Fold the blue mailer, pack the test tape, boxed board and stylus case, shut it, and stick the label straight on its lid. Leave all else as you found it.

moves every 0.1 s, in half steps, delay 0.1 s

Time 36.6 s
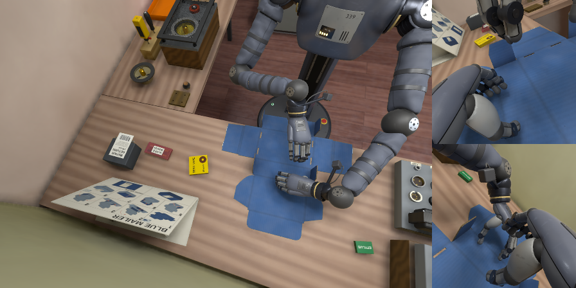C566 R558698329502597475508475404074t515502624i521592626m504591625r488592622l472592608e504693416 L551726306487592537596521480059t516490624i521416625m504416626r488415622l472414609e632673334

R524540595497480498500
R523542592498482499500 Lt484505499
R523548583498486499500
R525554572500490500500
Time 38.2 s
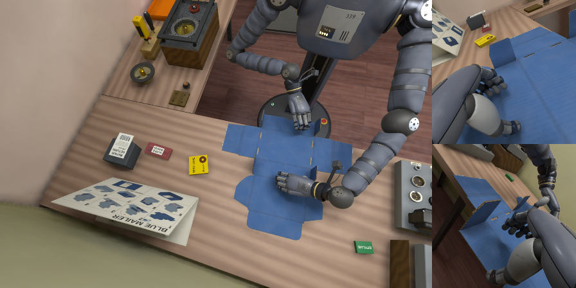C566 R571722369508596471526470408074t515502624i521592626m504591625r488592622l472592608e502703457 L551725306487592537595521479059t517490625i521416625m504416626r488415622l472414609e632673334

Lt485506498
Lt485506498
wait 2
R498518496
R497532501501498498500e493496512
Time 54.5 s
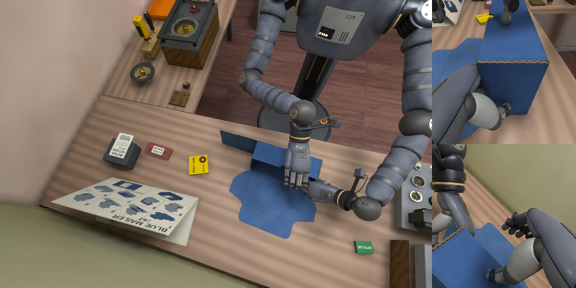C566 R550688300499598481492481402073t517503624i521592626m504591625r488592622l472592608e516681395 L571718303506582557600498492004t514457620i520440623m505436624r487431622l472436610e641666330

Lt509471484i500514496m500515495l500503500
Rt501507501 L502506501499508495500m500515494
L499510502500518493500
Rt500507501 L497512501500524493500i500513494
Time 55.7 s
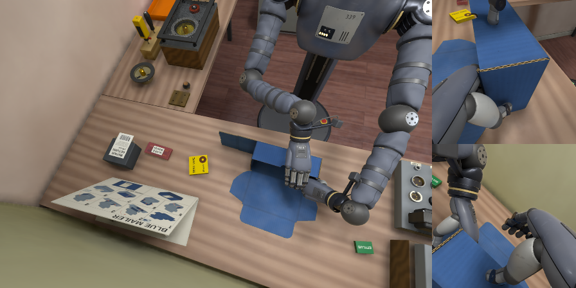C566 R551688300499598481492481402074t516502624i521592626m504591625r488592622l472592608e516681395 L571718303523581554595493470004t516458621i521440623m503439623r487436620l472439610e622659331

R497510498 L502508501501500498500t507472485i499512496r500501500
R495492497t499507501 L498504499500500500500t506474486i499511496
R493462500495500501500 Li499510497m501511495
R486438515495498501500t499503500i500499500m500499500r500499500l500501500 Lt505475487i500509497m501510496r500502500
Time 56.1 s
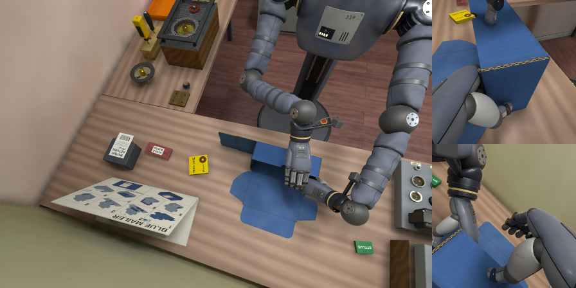C566 R550687300499598481492481402070t516507625i521592626m504591625r488592622l472592608e516680395 L571718303523581554595494470004t517458622i521440623m503439623r487436620l472439610e623660331

R466448543493494500500t500497500e444484521 Lt504476488
R446472568493492500500t500496499i500498500m500498500r500498500l500499500e413496554 Lt504477489i500508498
R434488582494492499500i500498500r500498500e416510574 L500502500t504478489r500502500
R433490584492490498500t500499500i500497500m500498501r500497500l500498501e428516583 L501498498
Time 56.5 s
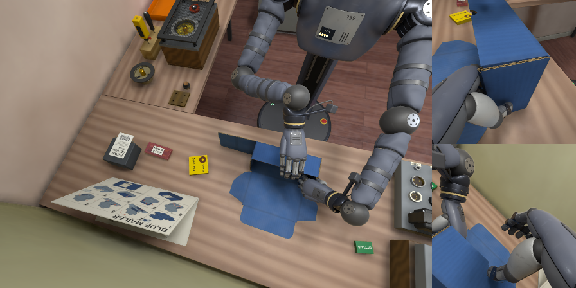C566 R543677308499597476495476403069t515507625i521591626m504590625r488591622l472592608e505678399 L571718303522581554595494470004t517458622i521440624m504439623r487437621l472439610e623660331

R436490583492490498500t500506500i500497500m500498500 L502496497496500500500t504476488i499510497m501512495r500503499l500501500
R437490584493490500500t500502500m500498500r500497500l500498501 L503490499489500503500
R436490586493490500500t500505500i500498500 L504488505480498507500
R436490586493490500500t501512499i500493500m500495500r500498500l500498500 L507486508473498510500
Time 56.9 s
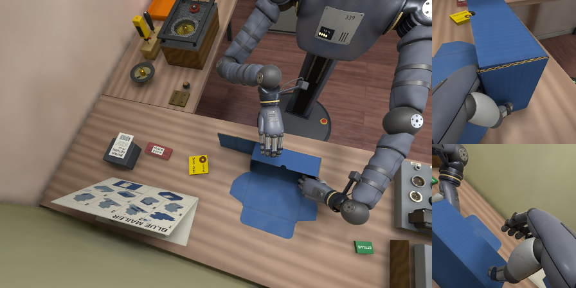C566 R529674325501595470502470405064t515509625i521587626m504588625r488588622l472590609e491681418 L571717303522583550595493470004t517458622i521440624m505439624r487438621l472440610e628661330

R437490584494490499500t500502500i500499500m500499500 L507486511469500510500
R436490583494490499500t500508500i500495500m500496500r500498500l500498500 L505488515468500511500t503476489m500512495l500501500e585502496
R434490582494490499500t499494500i500501500m500499500 L504490516467500513500t501479490i500508497e582496499
R434490582493492500500t500496500i500499500m500498500r500497500l500498500 L506492517465500512500t501484494i500506499m500510496r500500501
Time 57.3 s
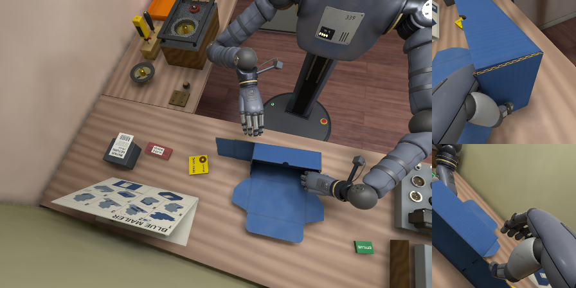C566 R515672343504593465509464407055t515514624i521584626m504585625r488586622l472588609e479679442 L572714304515594531596494472004t518458622i521440624m505440624r487439620l472440610e648663328

R438490579493492500500r500498500 L507492516465500512500t501481491i500507498m500510495
R443492574494492499500m500499500l500499500 L507494516466500515500t502477489i499509497m500512494r501501500
R459492555494494499500 L507496516466500515500t501479489m500511494r501502499
R474494533496496500500 L506500517467500513500t500484493i500506498m500510495r500502500
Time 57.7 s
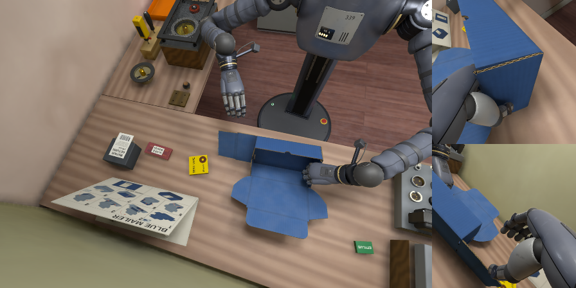C566 R501669359507591460515459410057t515511624i521583626m504583625r488584622l472586609e474670469 L573713307506600505596496473004t518458623i521439624m505440624r487439621l472441610e663662329

R486498515 L507502516465500512500t500486494i500505499
L507504516465500512500
L507504516467500513500t499486494i500507498r500501500
L507508516467500513500
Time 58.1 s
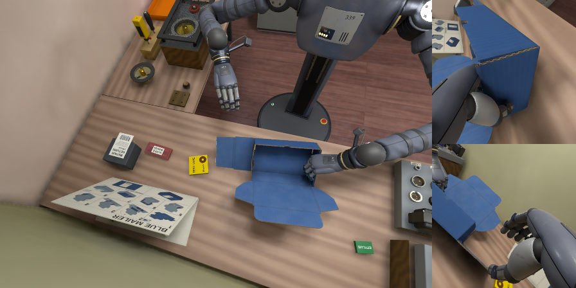C566 R498668364508590458516457411057t515511624i521583626m504583625r488584622l472586609e474666478 L574713309497598479596497474004t518458622i520438625m504441624r488441621l472441610e673663333

L507510516465500512500
R501504498 L508512514465500512500
R501516494500496500500 L506512513467500513500
R504534486498492499500 L506514510467500513500t498484493i500508497m500510495r500502500l500501500
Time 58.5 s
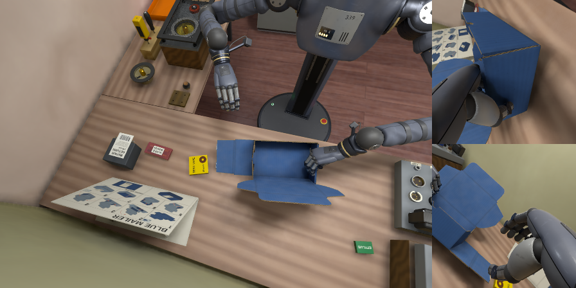C566 R498669364508590458516457411057t515511624i521583626m504583625r488584622l472586609e474666477 L575714312488589455597500474003t518458622i521438625m504441624r488442621l472441610e681665337

R508562475497488498500 L506516510465500512500t497486494i500507498m500509496r500501500
R510584462494486499500 L506520510465500512500
R511598458494482499500 L502520508468500511500t498485494m501510495r500502499
R512600456494482499500 L501520505473500510500i500508498
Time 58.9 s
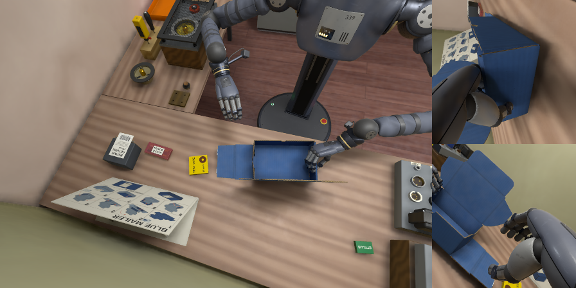C566 R500681359512589457523455414057t515511624i521583626m504583625r488584622l472586609e477673475 L576717314481573435597502474003t517458622i521438625m503441624r487442621l472442610e686673344

R512598456494482499500 L502516504479500509500t499482492i500509497m501511494
R511592460494482499500 L503512502485500505500t499479490i500511496m501512494r501503499
R508570470496486500500 Lt500477489
R505546480497492501500 L502508501
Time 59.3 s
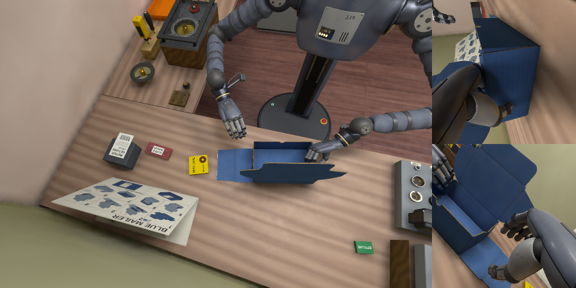C566 R503704349520587455535451420057t515511624i521583626m504583625r488584622l472586609e484686466 L576719314477560424596503473003t517458622i521439625m503441624r488441621l472442610e688680351

R503522490 Lm501513493
hold
R500500500
hold
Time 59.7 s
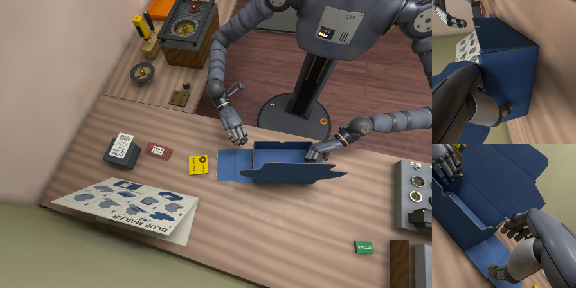C566 R504708347521587455537450422057t515511624i521583626m504583625r488584622l472586609e485688465 L576719314477560424596504474003t517458622i521439625m503441624r488441621l472442610e688680351

hold
hold
R501498503 Lt499478489m502513493
R501496505
hold
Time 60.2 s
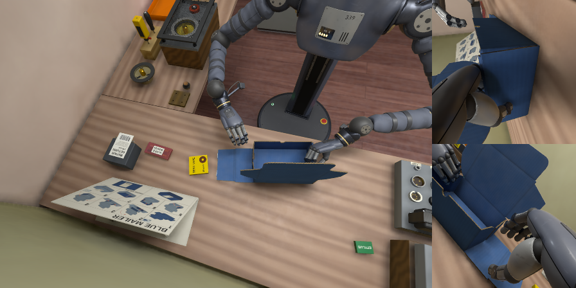C566 R504708347521587455537450422057t515511624i521583626m504583625r488584622l472586609e485688465 L576719314477560424596504474003t516458622i521439625m503441624r488441621l472442610e688680351

hold
R499502497
R498508487500496500500 Lt498484493i499508497m501512493
R496514475500490500500 Lt497488495i499507498m501511495
R494522459501486498500 Lt497490496i500506499m501509496
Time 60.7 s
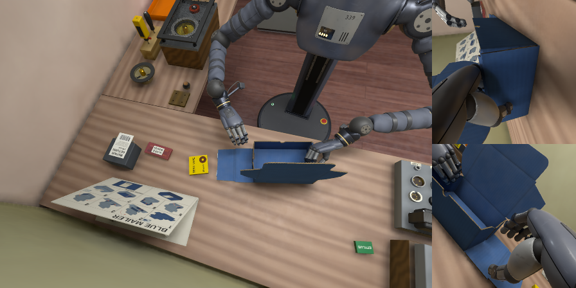C566 R503708347521587455538450422057t515511624i521583626m504583625r488584622l472586609e485688464 L576719314477560424596503474003t516458622i521439625m503441624r488441621l472442610e688680351

R490528450500482500500 Lt497491497i500505499r500502499
R490530446500480500500 Lt498491497i500504499m501508497
R491530444500480500500 Lt498492497m501507497
R491530444500480500500 Lt498491497i500503499
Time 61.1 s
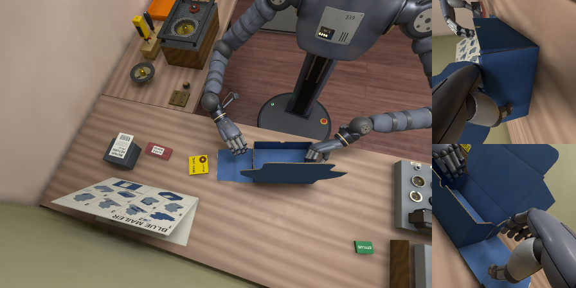C566 R502714337527587458547450427057t515511624i521583626m504583625r488584622l472586609e488691450 L576719314477560424596504473004t516459623i521439625m504441624r488442621l472442610e688680351

R492530447500482500500
R495528458500486500500
R495524472500490500500 Lt498492497m501506497
R496522486
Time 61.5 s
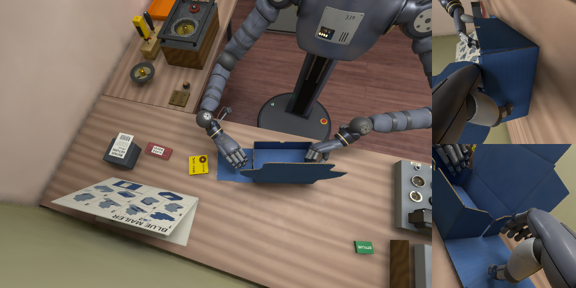C566 R501720326533586462556450435057t515511624i521583626m504583625r488584622l472586609e491691433 L576719314477560424596504473004t516459623i520439625m504441624r488441621l472442610e688680351

R498524496
R500524500 Lt499492497
R500522500t499499500 L501506498t499494498i500502499m500505498r500501500
R503522499t499497500 Lt500498499i500501499m500502499
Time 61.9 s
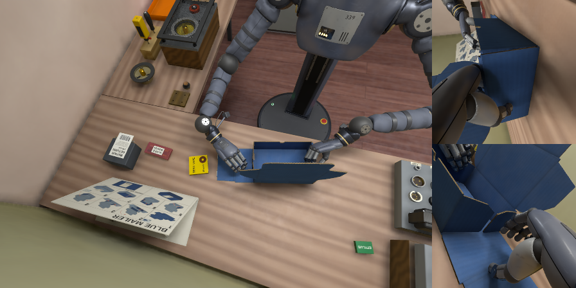C566 R500724324534586463558450436055t516513624i521583626m504583625r488584622l472586609e493690429 L576719314477560424596504474005t515459623i520438625m505441624r488441621l472442610e688680351

Lt500501500i500499500m500499500r500499500l500499500
Rt498494501 Lt500502500i500498500m500498500r500498500l500497500
Rt498493501 L499506495500498500500t500501500i500499500m500499500r500499500l500498500
Rt498492501 L496510491503488499500t500501500i500499500m500499500r500498500l500498500
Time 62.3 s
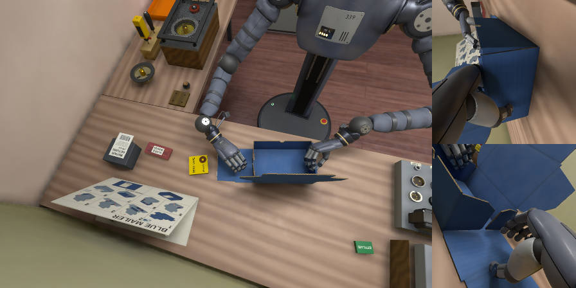C566 R500724325533587463558450436053t516515624i521583626m504583625r488584622l472586609e493690429 L576719315477560424596504474009t516461623i520436625m504439625r488440621l472441610e688680351

Rt498491501 L491516488505480496500
Rt498491500 L486520485506476494500
Rt498490500 L487520483505476496500m500500499
Rt498490500 L493516489504484498500t500498499
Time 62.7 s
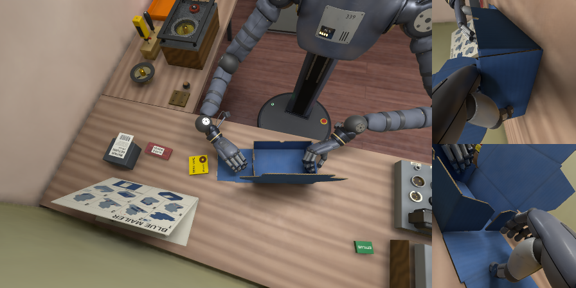C566 R500724325533587463558450436054t515514624i521583626m504583625r488584622l472586609e493690429 L575721313487563423599503485013t515464624i520435625m504437625r488438621l472439610e683685352

Rt498489500 Lt501496499i500501500
hold
Rt498488500 Lt501499500i500502500m500499501r500502500l500499500
Lt501494498i500505498m500500501
Rt498488500 L497510494t502488496i500507498m500502500
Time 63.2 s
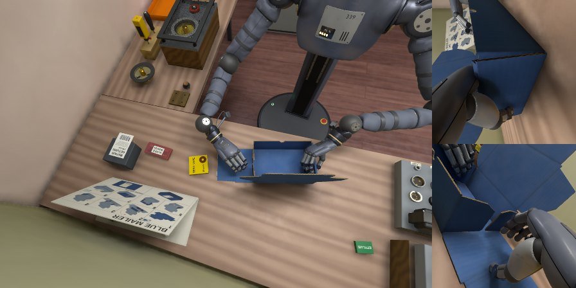C566 R500724325533587463558450436054t515513624i521583626m504583625r488584622l472586609e493690429 L574722313492564424600503492014t515465624i520435626m504436624r488439621l472439610e681688353

Rt498487500 Lt502486495i500508498m500503499
L497508494
Rt498487500 Lt502486496r500501500
Lm500501500l500501500
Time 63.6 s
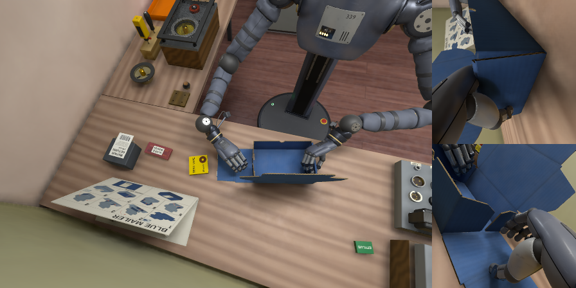C566 R501723324533587463558450436055t515513624i521583626m504583625r488584622l472586609e493690429 L575722312493565424600503493009t515463623i521440624m504439624r488440621l472438610e681688353

Rt499487500 L496510495i500503499
Rt499486499 Lt502487495
L494514494e499498497
L494522494
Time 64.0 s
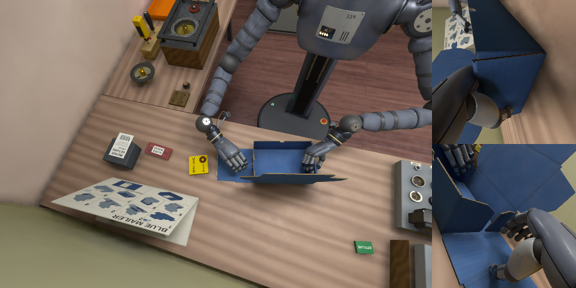C566 R501723324533587463558450436056t515512624i521583626m504583625r488584622l472586609e493690429 L575722312493565424600503493008t514463623i521440624m504439624r488441622l472439610e681687352

L496528495
Rt499486500 L496538495t502487496i500503499
L497544494
L500552493
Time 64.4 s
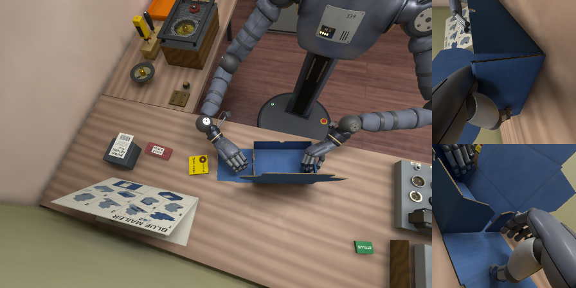C566 R501723325533587463558450436056t514511624i521583626m504583625r488584622l472586609e493690429 L574723313493565425600504494009t512464623i521442624m504439624r488441621l472439610e680687352

Rt501486499 L500558493
L501564491
L502564492
R496524495t502487499 L503564490
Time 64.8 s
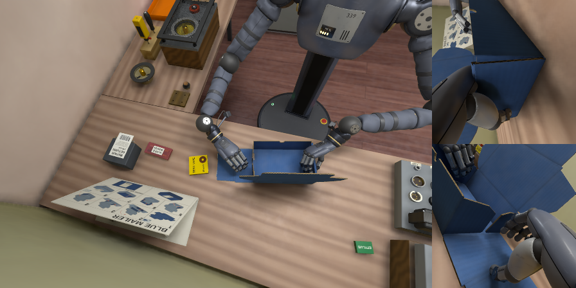C566 R501723325533586462558450436057t513511624i521583626m504583625r488584622l472586609e493690429 L574724313492568427600505493010t510466624i521443623m504439624r488441621l472439610e680687352

R494508490501500498500t503487499 L494508490503500499500
R496508491
Rt502489500 Lt506485495i500504499m500502499r500502500l500501500
Rt500494500 L496506502487502502500t503487496r500502499
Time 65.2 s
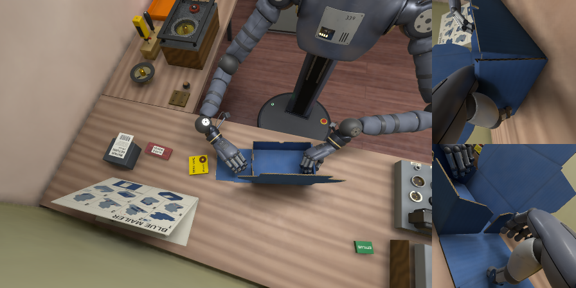C566 R500723323533587463558450436061t517506624i521583626m504583625r488584622l472586609e493690429 L573724312493572431600504494007t513463624i521442624m504440624r488441622l472439610e679686350

Rt500496500
Rt501497499 Lt501486495r500503499
L497512501493504500500r500501500
R500512500t500498500 L497518498491504499500
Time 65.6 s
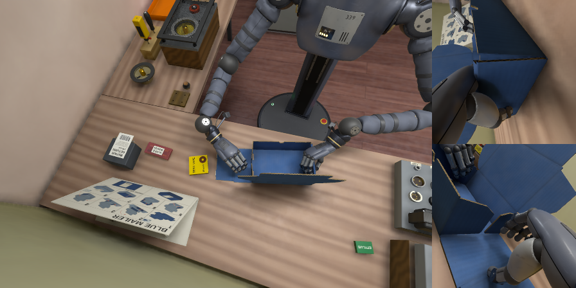C566 R500723324533587463558450436060t516507623i521583626m504583625r488584622l472586609e493690429 L573724312493570429600505494006t513463624i521443624m504441623r487442621l472440610e679687351

Rt500499500 L497524498488506497500r500501500
Rt501500501 L498530496485506498500t503485495r500502499
Rt501501500 L499536495485506498500
Rt501502501 L500542493483506497500
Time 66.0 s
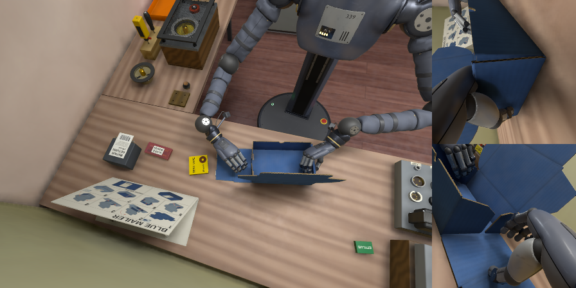C566 R500723324533587462558450436059t515509624i521583626m504583625r488584622l472586609e493690428 L573724312492567426600504492007t515465624i521444623m504441623r487443621l472440610e679687351

L501546491483506497500
Rt502502501 L502546492
Rt502502500
Rt502502500
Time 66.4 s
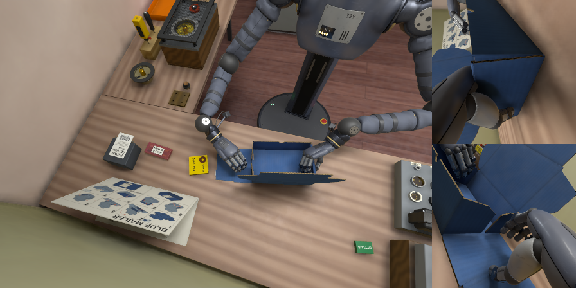C566 R500723325533587462558450436058t514510624i521583626m504583625r488584622l472586609e493690429 L573724311492566426600503491008t515466624i521445623m504441623r487444621l472440610e679686351

Rt502502500
Rt502502500
Rt503503501
L504548493486504501500
L508552491
L509554492
hold
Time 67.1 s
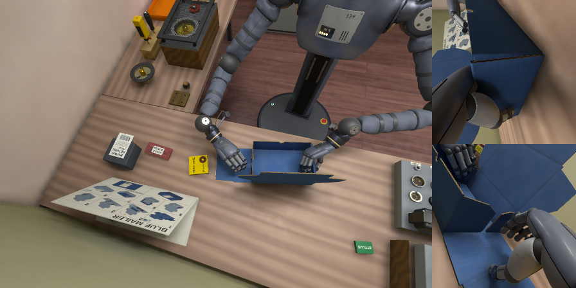C566 R500723325533587462558450436057t515511625i521583626m504583625r488584622l472586609e493690429 L573724311491566425600503491007t516465624i521445623m504441623r487444621l472440610e679686351

Li500501500
hold
hold
L507544492t502475490i499506498m500502500
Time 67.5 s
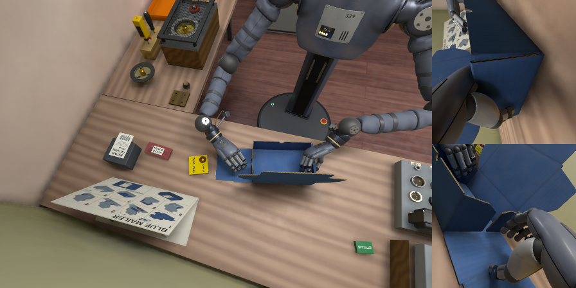C566 R500723325533587462558450436056t515511625i521583626m504583625r488584622l472586609e493690429 L573724311491566425600503491007t515465624i521444624m504441623r487444621l472440610e680686351

R502508492 L504530493t504468485i499510496m500505499r501502500
R502496492 L498518492485500498500t504468484
R503480495 L495506493482496494500t504467484i500511495m500504498l500502500
R501452498t500501500 L495504493484492491500i500512495r500503499
